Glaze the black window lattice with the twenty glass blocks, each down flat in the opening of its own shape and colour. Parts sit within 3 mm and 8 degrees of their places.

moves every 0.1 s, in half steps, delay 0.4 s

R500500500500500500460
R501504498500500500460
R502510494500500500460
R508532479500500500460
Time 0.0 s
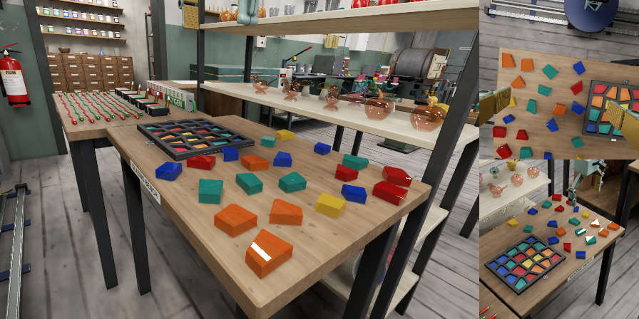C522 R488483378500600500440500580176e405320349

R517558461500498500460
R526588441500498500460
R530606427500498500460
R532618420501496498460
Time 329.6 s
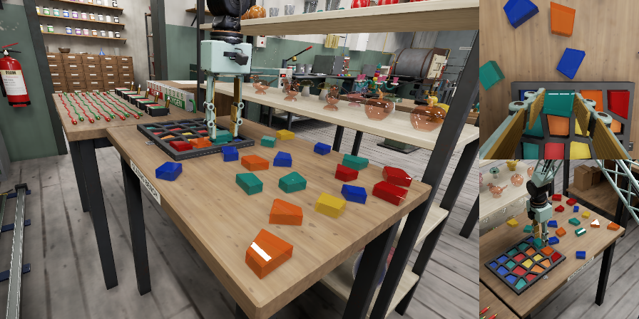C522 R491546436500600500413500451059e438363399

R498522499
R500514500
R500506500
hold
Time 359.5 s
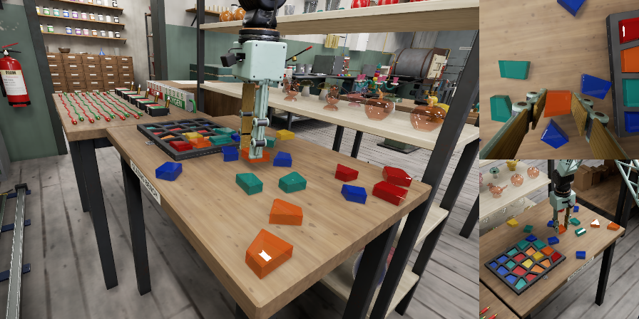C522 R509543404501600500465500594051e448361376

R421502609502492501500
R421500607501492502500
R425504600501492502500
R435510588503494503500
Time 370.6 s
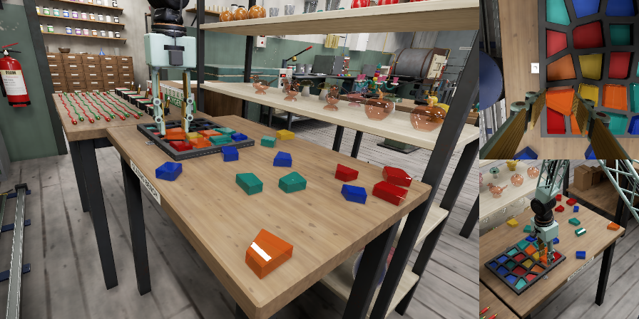C522 R453546434500600499588500548055e420353405

R500518500
R500520500
R500514500
hold
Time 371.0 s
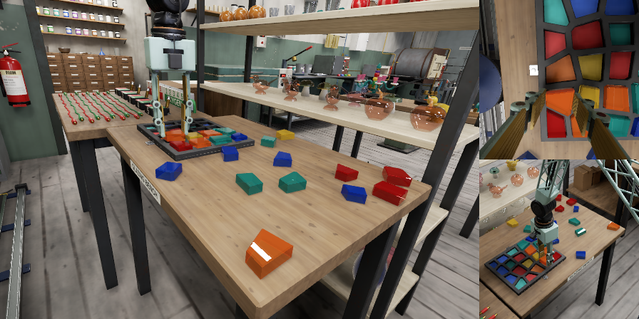C522 R453547434500600500588500547055e421353405

R500502500
hold
hold
R500502500500500500510
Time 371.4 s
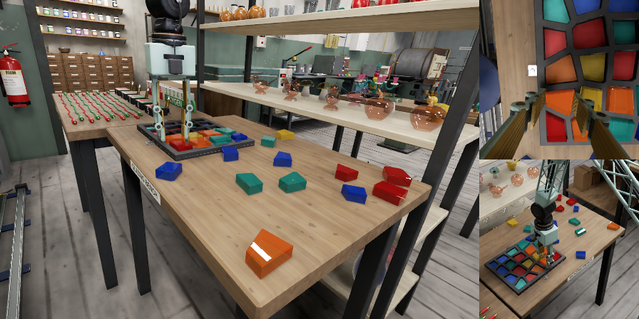C522 R453551434500600500588500547055e422356407

R500502500500500500504
hold
hold
R500496500
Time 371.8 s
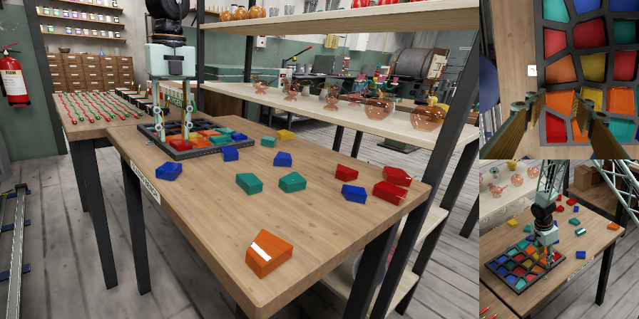C522 R453551434500600500588500547060e422356407

R500484500
R501470498
R503466495
R512468487500500500491
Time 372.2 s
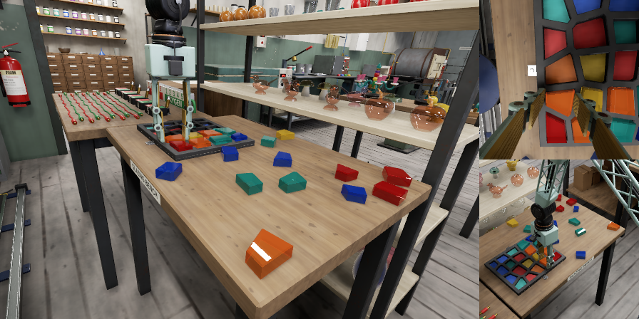C522 R453550434500600500588500547060e422356407

R532478467
R552486446
R572494426
R584496413
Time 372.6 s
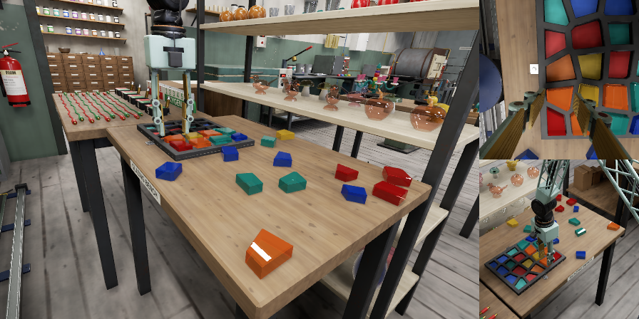C522 R454544433501600500588499547060e420351403

R589500406500502500500
R592500405
R592500405
R592500405497502497500
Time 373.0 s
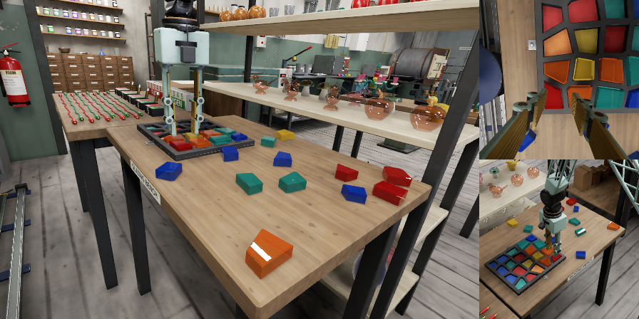C522 R470542416500600501588500547051e429350390

R592502405
R589502406
R584502413
R575504421
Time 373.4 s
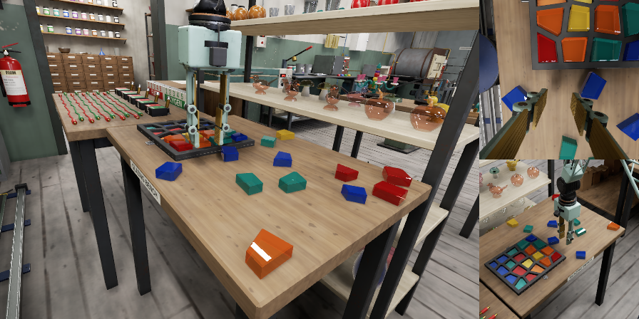C522 R487542397499600502589500546051e440352374

R560508439
R541510457497502497500
R523508475
R511506489
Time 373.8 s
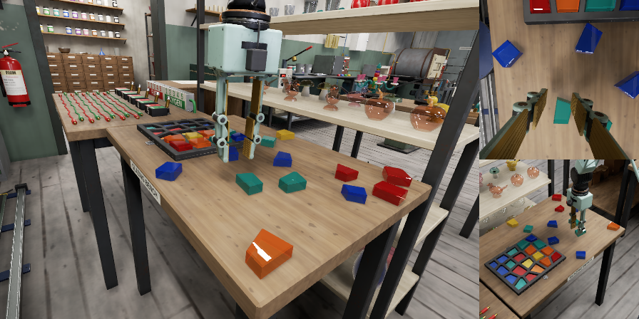C522 R506543377499600502589500546051e449356360

R504506499
R502502501
hold
hold
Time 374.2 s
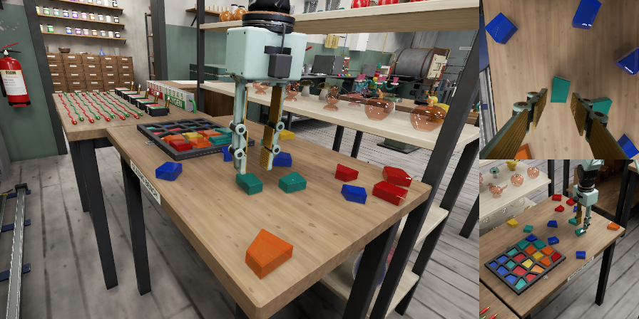C522 R511544372499600501589500545051e453358356

R500518500
R500532500
R500538500
R500528500500500500495
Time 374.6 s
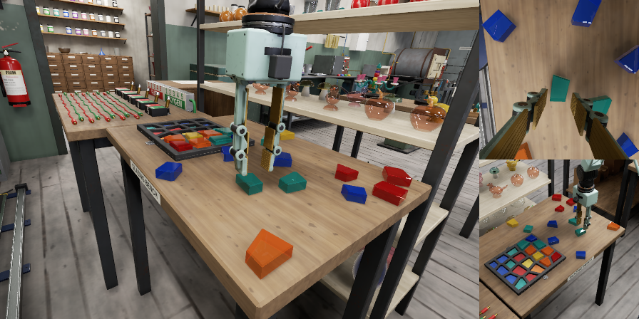C522 R511544372500600500589500545051e453358356

R500518500
R500512500
R500506500
hold
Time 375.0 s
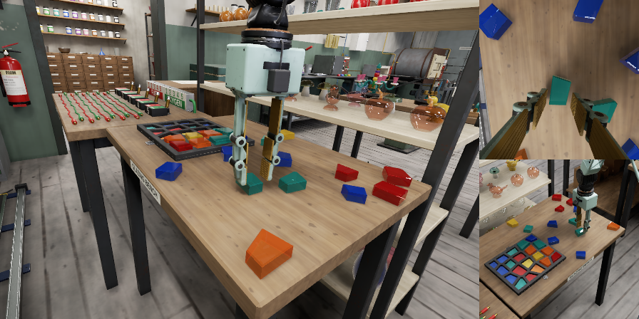C522 R511551372500600500589500545051e457363357

hold
R500498500501500498485
R500500500
hold
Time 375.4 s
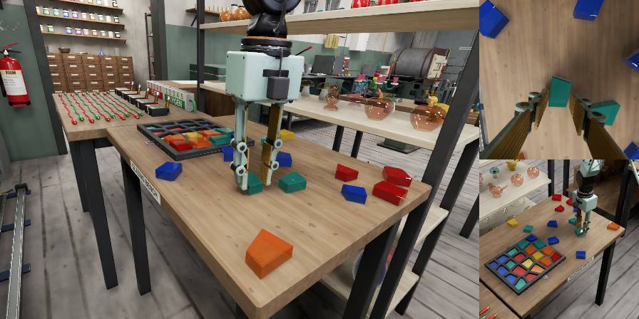C522 R511553372500600500589500545046e458364357

hold
hold
R500500500500500500490
hold
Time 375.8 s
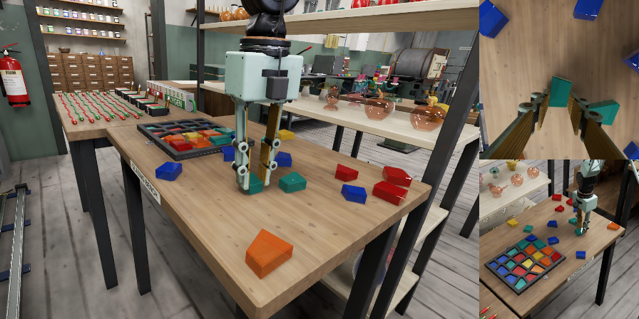C522 R511553372500600500589500545038e457364357

hold
R500478500
R499458502
R497448505499494502500
R496456515499486502500
R488468538499468502500
R481478561500446500500
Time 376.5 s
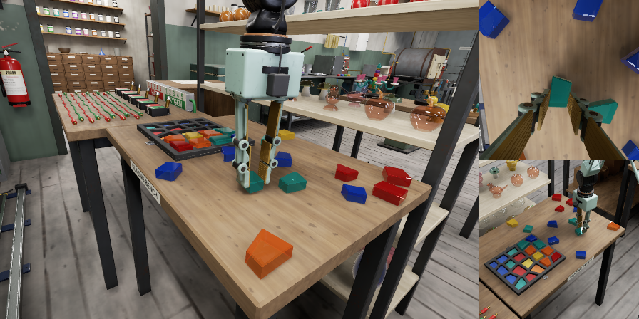C522 R511548372501600500589499545038e455361357

R477490585498424499500
R471496602500410500500
R466500611500404500500
R467500609502404501500
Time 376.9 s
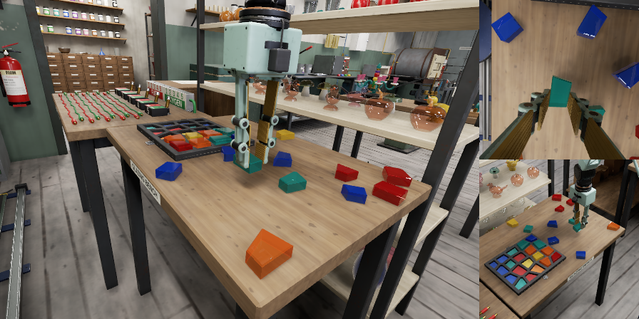C522 R509541380500600500576500565038e450356361

R467500609503404503500
R467500609503402503500
R468500610504402501500
R467500609504404501500
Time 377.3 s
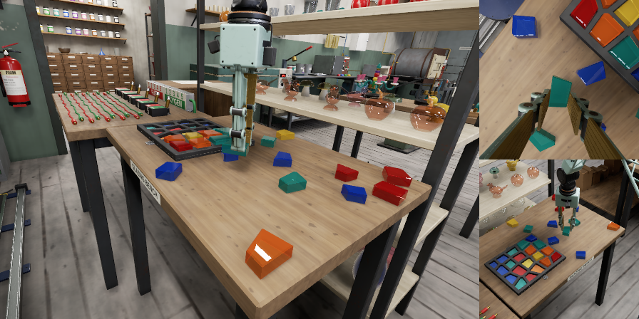C522 R501541405501600498506502600038e444357377

R467500609504404501500
R467500609504402501500
R468500610502402501500
R468500610502404501500
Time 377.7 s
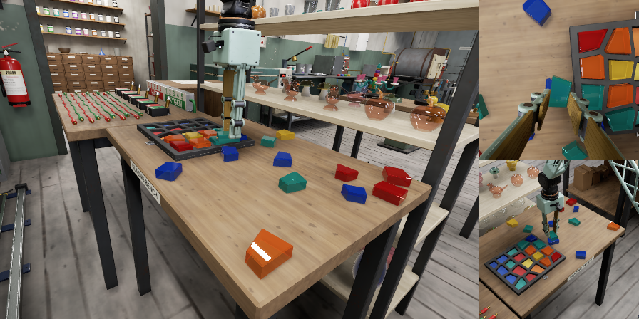C522 R495541429500600499437501578038e438359391

R468500610504404501500
R467502607504404501500
R469506599504410501500
R474510588502420501500
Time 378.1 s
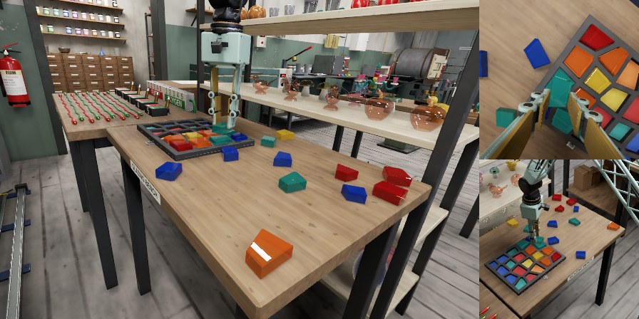C522 R489541450501600498403501524038e432363405

R480516567502438501500
R487522548504456501500
R493522527504476501500
R497520512504490501500
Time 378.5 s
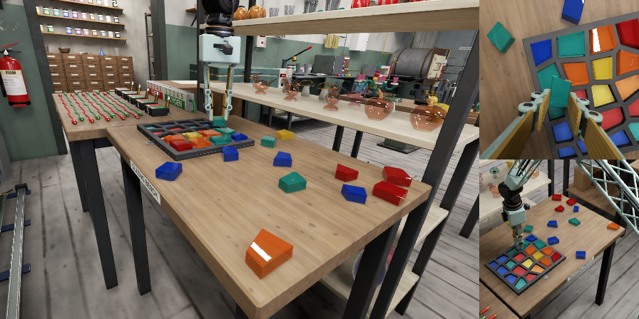C522 R482542471500600498409500459038e427369418

hold
hold
R501498498500500500500
R500500500
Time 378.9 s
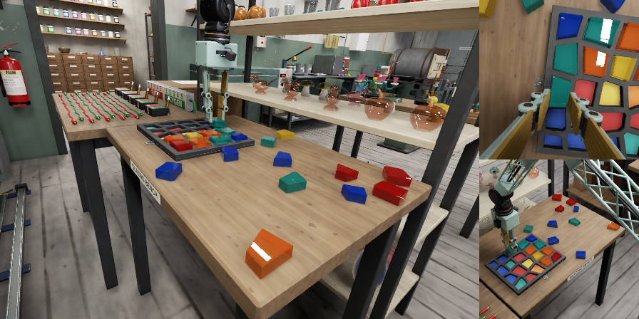C522 R480547479500600499420499439038e426374423

R500502500
R498510499
R498518501
R498520501
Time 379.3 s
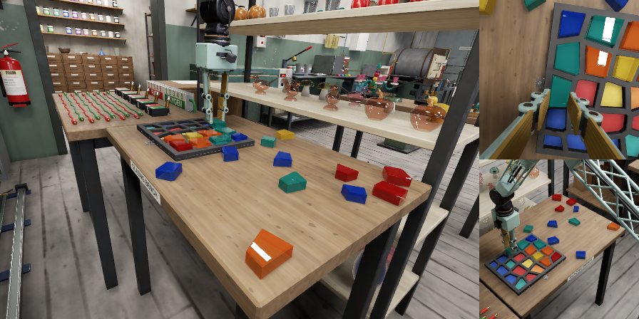C522 R480547479500600500421500439038e427374422

R498516499
hold
R500502500
hold
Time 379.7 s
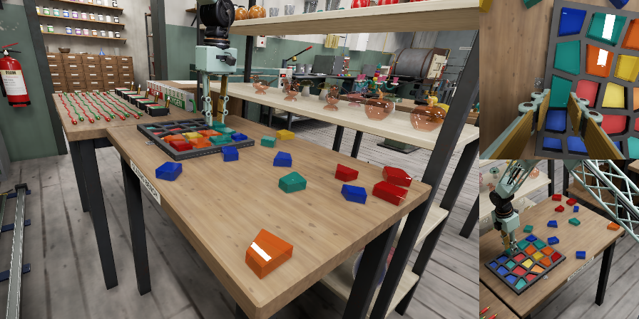C522 R480550479500600500421500439038e427376423

hold
R500500500
hold
hold
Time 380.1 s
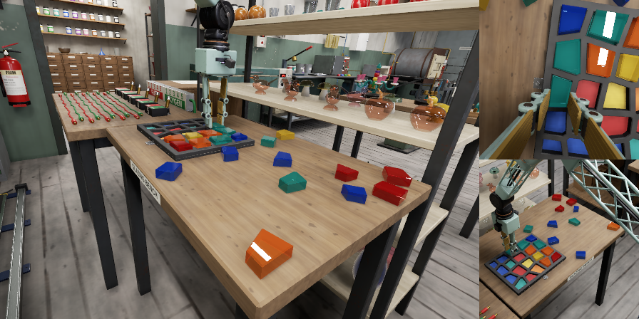C522 R480551479500600500421500439038e428376424

hold
R500500500500500500510
R500500500500500500508
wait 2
R500494500
R500482500
R502470499
